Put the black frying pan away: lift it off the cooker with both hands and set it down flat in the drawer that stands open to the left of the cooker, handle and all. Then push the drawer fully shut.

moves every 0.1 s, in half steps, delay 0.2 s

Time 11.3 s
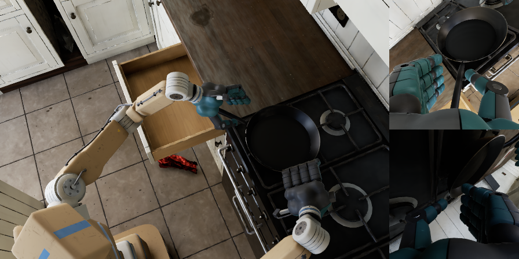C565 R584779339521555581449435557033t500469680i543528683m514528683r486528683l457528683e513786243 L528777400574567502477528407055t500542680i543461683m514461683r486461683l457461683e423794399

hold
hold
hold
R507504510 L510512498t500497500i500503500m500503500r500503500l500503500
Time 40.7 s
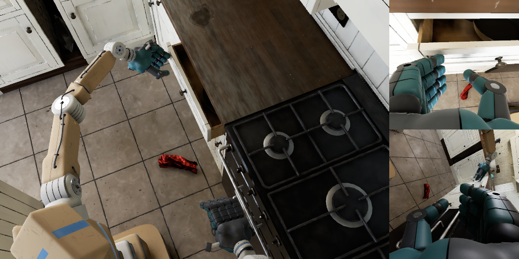C565 R507817318453545576516420557026t500472680i543524684m514524684r486524684l457524684e486837227 L456840497567570523538494408045t500537680i543467683m514467683r486467683l457467683e372791408

L553498517501478499500
L546498513501482499500
L538498512503488500500
L531498511503494500500
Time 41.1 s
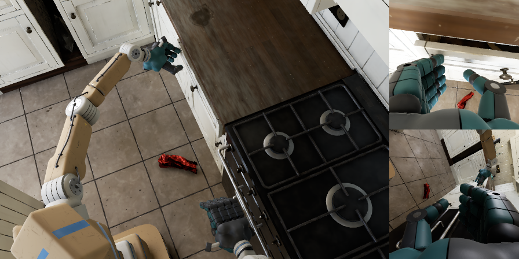C565 R507817318453545576516420557026t500472680i543524684m514524684r486524684l457524684e486837227 L468839502563569534553494415046t500537680i543466684m514466684r486466684l457466684e383794408

L527496509
L523496505500498500500
L520496502
L523496502
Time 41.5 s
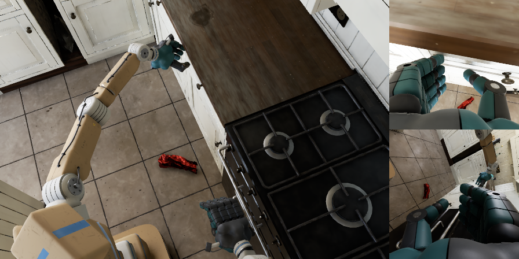C565 R507817318453545576516419557026t500472680i543524684m514524684r486524684l457524684e486837227 L474839505562569537556494417045t500537680i543466683m514466683r486466683l457466683e392794407

L523496502
L524496501
Li500492502
Li500491502
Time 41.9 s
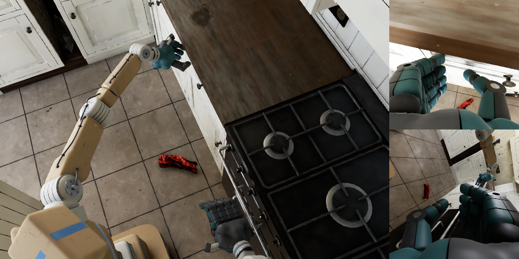C565 R506817318453545576516419557026t500472680i543524684m514524684r486524684l457524684e487837228 L475840506561569539558494419043t500537680i543469682m514469682r486469682l457469682e395794407

L521492498
L510488493i500490503
L493484485i500489503
L463478475
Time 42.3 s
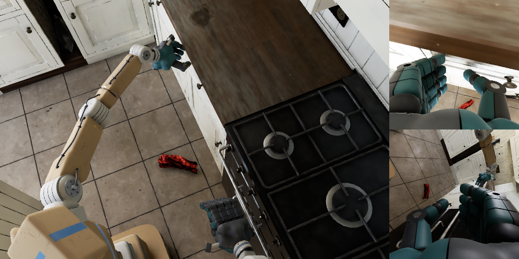C565 R507817318453545576516420557026t500472680i543524684m514524684r486524684l457524684e487837228 L475840506562568540559495419045t500537680i543467683m514467683r486467683l457467683e392796407

L436472463
L414472456i500498501
L410474455i500501500
L417478459
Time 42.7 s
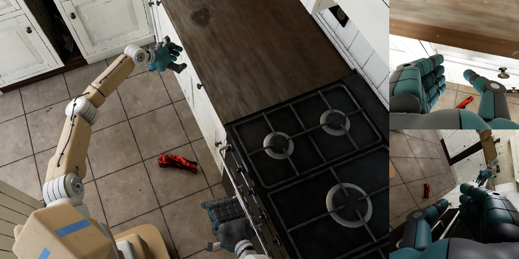C565 R507817318453545576516419557026t500472680i543524684m514524684r486524684l457524684e486837227 L465836500562568539557495418047t500537680i543465684m514465684r486465684l457465684e372792408

L431482465
L450486471
L466490478
L480492486
